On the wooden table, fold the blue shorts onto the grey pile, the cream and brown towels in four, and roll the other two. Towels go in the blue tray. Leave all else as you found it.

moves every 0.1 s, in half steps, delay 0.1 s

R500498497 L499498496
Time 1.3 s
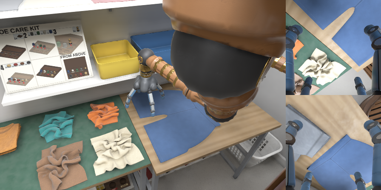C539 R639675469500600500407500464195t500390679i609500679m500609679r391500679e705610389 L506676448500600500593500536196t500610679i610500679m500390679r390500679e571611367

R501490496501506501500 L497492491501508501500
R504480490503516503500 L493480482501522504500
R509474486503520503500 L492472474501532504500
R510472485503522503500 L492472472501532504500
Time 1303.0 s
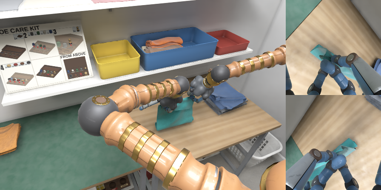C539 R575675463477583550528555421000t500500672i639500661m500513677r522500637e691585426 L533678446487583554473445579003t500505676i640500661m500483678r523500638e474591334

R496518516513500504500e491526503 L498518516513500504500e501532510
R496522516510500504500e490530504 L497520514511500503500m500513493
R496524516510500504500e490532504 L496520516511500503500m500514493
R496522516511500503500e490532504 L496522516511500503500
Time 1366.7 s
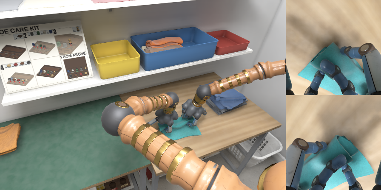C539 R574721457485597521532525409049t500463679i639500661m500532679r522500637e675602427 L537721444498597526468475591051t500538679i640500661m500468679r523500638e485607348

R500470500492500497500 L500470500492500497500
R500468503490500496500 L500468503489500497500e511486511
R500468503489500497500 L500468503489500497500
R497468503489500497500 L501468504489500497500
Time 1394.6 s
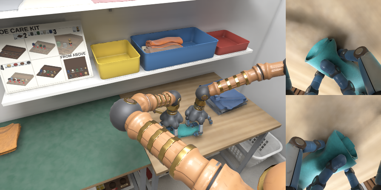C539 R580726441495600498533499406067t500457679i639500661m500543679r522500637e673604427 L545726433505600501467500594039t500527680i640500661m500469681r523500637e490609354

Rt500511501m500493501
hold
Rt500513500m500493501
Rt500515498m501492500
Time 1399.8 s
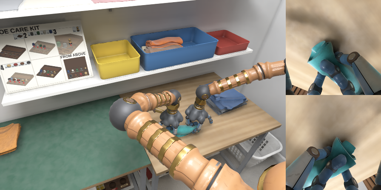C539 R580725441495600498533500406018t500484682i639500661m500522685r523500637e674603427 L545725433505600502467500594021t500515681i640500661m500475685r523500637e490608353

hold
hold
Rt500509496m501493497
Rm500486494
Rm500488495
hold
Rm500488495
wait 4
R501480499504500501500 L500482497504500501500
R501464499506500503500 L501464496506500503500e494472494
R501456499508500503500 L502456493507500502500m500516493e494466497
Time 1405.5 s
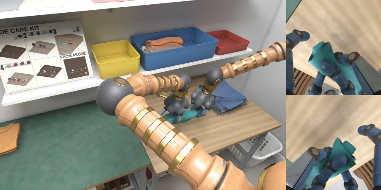C539 R581690444489598516533518407015t500485681i592500679m499520683r523500637e682577425 L547690434499598519468482593020t500515681i590500679m500476685r523500637e485583346

R507420516508500503500 L510418510508500503500
R508420517508500503500e531484495 L510418513508500503500e511456494
R513422516510500504500m501487494e538498496 L514424514510500504500e516456499
R518426516511500503500e542508498 L520426517510500504500e516464502
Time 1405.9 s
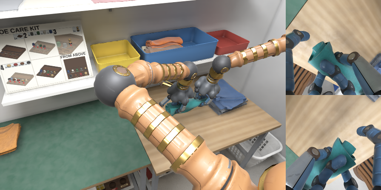C539 R582672448486597522533526409014t500485681i590500679m499519683r523500637e689568422 L549672437496597526468474591019t500515681i590500679m500476685r523500637e486572344

R520426517511500503500e537500495 L521424519511500503500e507488502
R518428519511502506500e534494492 L518424519513500504500e500502503
R515426519513500504500m501487494e535504496 L515428516513500504500m500516493e504498504
R514426514514500503500e530512499 L513428513513500504500e499504501
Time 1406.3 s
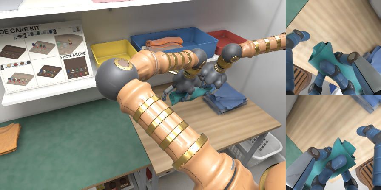C539 R586655453483594531531535412014t500485681i590500679m499519683r523499637e698566420 L553655442493594534469466589019t500515681i590500679m500476685r523500637e487567343

R507428507517500506500e524516499 L506428509517500506500e492508494
R500430503521500507500e517500495 L499430504521500507500e485514490
R497430503521500507500e511484492 L499428501523500509500e487506487
R496428501521500507500e511502497 L499428501521500507500
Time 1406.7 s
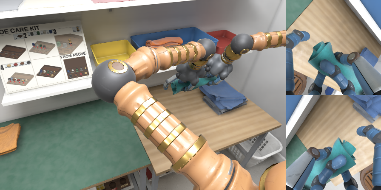C539 R587639456479588543529548417014t500485681i590500679m499519683r523499637e705567419 L554639444489588546471453583019t500515681i590500679m500477684r523500636e485567341

R499430501523500506500e511508500 L497430503521500507500m500516493e492498489
R500430503524500507500 L499430504524500507500e490510493
R497430503523500509500e507500499 L499430504523500509500e494498491
R501430504521500507500e510518504 L501430501521500507500m500516493e499496496
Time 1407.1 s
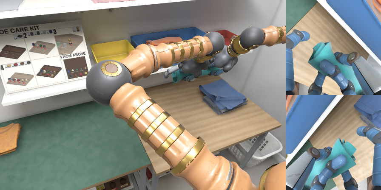C539 R587623457474578557526563427013t500485681i590500679m499518683r523499637e709564417 L553623446484578560474438574017t500514681i590500679m500478684r524500636e483565337

R507430507523500509500m501488494 L506430506523498506500e499512504
R510428510524502507500 L510428510524500507500e501510507
R510428510524500507500m501488494e514506497 L510428510524500510500e508488506
R511428509524500507500m501487494e514528506 L511428509524500510500e510492507
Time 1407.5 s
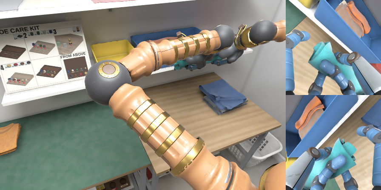C539 R588606460470566569522575438013t500485681i590500679m499518682r523499637e712563415 L554607448480566572478425562016t500514681i590500679m500479684r524500636e483565337

R513430510523500509500 L513430510524500507500e505516514
R508444509518500507500 L508442509520500506500e504514513
R503470503511500503500 L503472503e503506509
Rm501488494
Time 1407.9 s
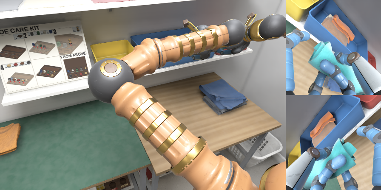C539 R590593463467554577518584449012t500485681i590500679m499517682r523499637e716564414 L556593451477554581482416551016t500514681i590500679m500479684r524500636e484564338

hold
L500498497
hold
hold
R500498494 L500498494
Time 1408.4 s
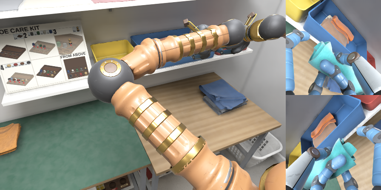C539 R589593463467553578518585450012t500485681i590500679m499517682r523499637e716564414 L556593451477553581483416551016t500514681i590500679m500479684r524500636e484564339

hold
hold
hold
B502500500
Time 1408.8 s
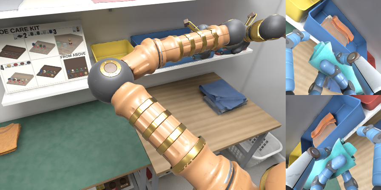C539 R589593462467553578518585450012t500485681i590500679m499517682r523499637e716564414 L556593451477553581483415551016t500514681i590500679m500479684r524500636e484564338

B509500500
L499498499 B518500500
B526500500
B532500500
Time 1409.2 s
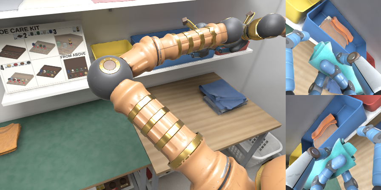C539 R588592467467553578518585450012t500485681i590500679m499517682r523499637e715564418 L554592455477553581483415550016t500514681i590500679m500479684r524500636e483564342

B536500500
B536500500
B532500500
B525500499
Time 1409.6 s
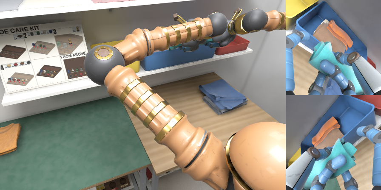C539 R582593483467553578518585450012t500485681i590500679m499517682r523499637e709564432 L548593471477554581482416551016t500514681i590500679m500479684r524500636e477564356

B516500499
R503494492501500501500 B507500500
hold
hold
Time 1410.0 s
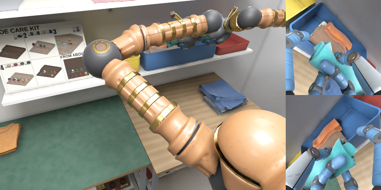C539 R580593488467553578518585450012t500485681i590500679m499517682r523499637e707564439 L546593476477553581483416551016t500514681i590500679m500479684r524500636e475564364

hold
hold
hold
hold
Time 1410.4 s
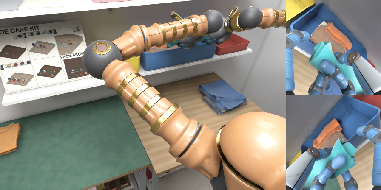C539 R580593488467553578518585450012t500485681i590500679m499517682r523499637e707564439 L547593476477553581483416551016t500514681i590500679m500479684r524500636e475564364

hold
hold
R493498518503498500500 L493498515503498500500
R485500542503496500500 L485500537504496501500
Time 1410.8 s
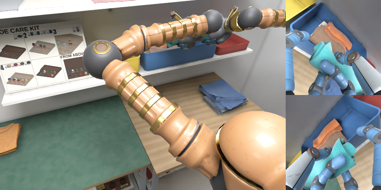C539 R580593488466553578518585451012t500485681i590500679m499517682r523499637e707564440 L546592477477553582483415550016t500514681i590500679m500479684r524500636e475564364

R481500552501496501500 L484502546504496501500
R482498551503496503500 L484500546504496501500
R482498548506496503500 L484496541504496501500
R484498544 L485496537504496501500
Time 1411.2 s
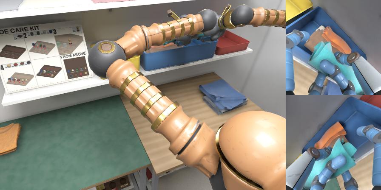C539 R576593500464551578519586452012t500485681i590500679m499517682r523499637e705567442 L542593488474551582482414548016t500514681i590500679m500479684r524500636e477566368

R484500538503498500500 L485500534
R485506534500498500500 L487508532500500500500
R485510531 L485512531499500499500
R487510532500500500500e480508508 L485510531499500499500
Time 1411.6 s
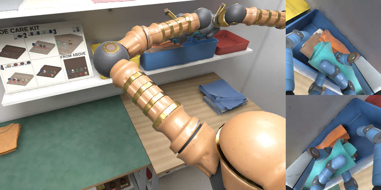C539 R572595509463551577519586452012t500485681i590500679m499517682r523499637e702570444 L539594496472551581481414548016t500514681i590500679m500479684r524500636e479568371

R487508532499500499500 L485510531499500499500
R485508531497500500500 L485510531499500499500e510508513
R484516532496500499500 L484516532496500499500e513510516
R485522537492500497500 L484520535493500496500
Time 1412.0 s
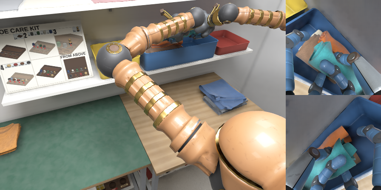C539 R569597517464554576520584450012t500485681i590500679m499517682r523499637e697572445 L536598504473554580480416550016t500514681i590500679m500479684r524500636e481570374

R484524538490498496500 L484522538492500494500
R485524537490498496500 L483524537490500496500
R488524525490500496500 L488526525489500497500
R494524514487502496500 L494524514487500496500
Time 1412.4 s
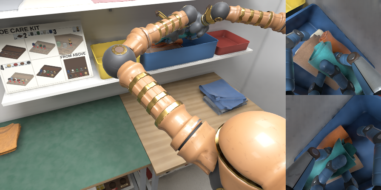C539 R565604526465561571523579444012t500486681i590500679m499518682r523500637e690574447 L532604513475561575477421556016t500514681i590500679m500479684r524500636e484574378

R497524506486500494500 L496524507486500494500
R497526506486500494500 L496526504486500494500
R496532504486500494500 L497532503486500494500m500514494
R497534500486500494500 L497536500486500494500
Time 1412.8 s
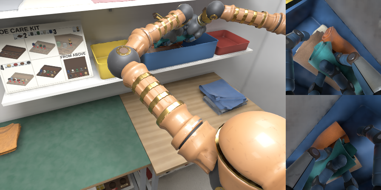C539 R564611528468570564526572435012t500487681i590500679m499519682r523500636e685576449 L531610515478570568474428565016t500513680i590500679m500478684r524500636e487576381

R501520499490500496500 L499522499490500496500
R500504497 Lm500514494
Re490498501
hold
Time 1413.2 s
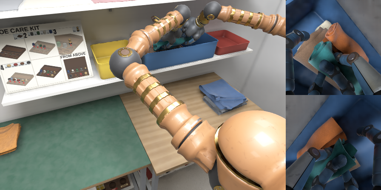C539 R564615529470574560528567431012t500487680i590500679m499519683r523500636e682578449 L531615515480574564472433569016t500513680i590500679m500478685r524499636e489579383

hold
hold
hold
L499500499
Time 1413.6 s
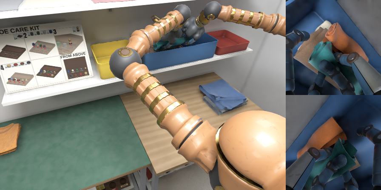C539 R564615529470574560528567431012t500487680i590500679m499519683r523500636e682577449 L531615515479574564472433569016t500513680i590500679m500478685r524499636e489578383

R500498497 L499500499
hold
hold
R500506500496500499500 L499506499496500499500
R499512501493500498500 L499514501494500497500
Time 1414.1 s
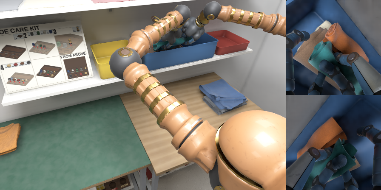C539 R564615529470574560528567431012t500487680i590500679m499519683r523500636e682577449 L531615515479574564472433569016t500513680i590500679m500478685r524499636e489579383

R499516501494500497500 L499516501494500497500
R499514501494500497500 L499514499494500497500
R500506500 L499506499496500499500
hold
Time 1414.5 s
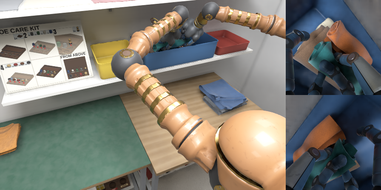C539 R564619530471577557529563428012t500488680i590500679m499519683r523500636e680579450 L531619516481577561471437572016t500513680i590500679m500478685r524499636e490580385

hold
R501498496
hold
hold
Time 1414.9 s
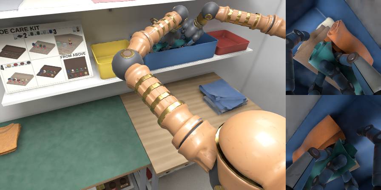C539 R564619530471578556529563428012t500488680i590500679m499519683r523500636e680579450 L531619516481578560471437572016t500513680i590500679m500478685r524499636e490580385

R500498494 L500498494
Le506496503
hold
L500496497
hold
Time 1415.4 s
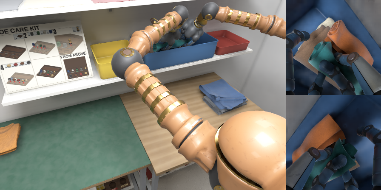C539 R564619529471578556529563428012t500488680i590500679m499519683r523500636e680579450 L531619516481577560471437572016t500513680i590500679m500478685r524499636e490579385

hold
R501504499497500500500 L500504497499500499500
R500508497496500499500 L500508497496500499500
R500510497494500497500 L500510497494500497500
